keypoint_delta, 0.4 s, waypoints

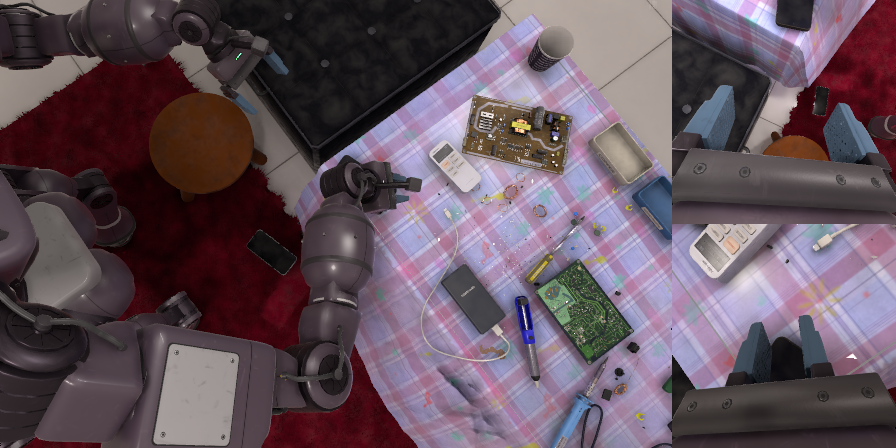R 131 1004 203, 66 74 9, 12 1 -99, 30. L -138 908 386, 58 70 -42, -58 -1 -81, 90. Camera 1058, 0 99 13, 100 0 0

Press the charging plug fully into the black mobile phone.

R533498468471500544501500552 L508503493498500496503500503
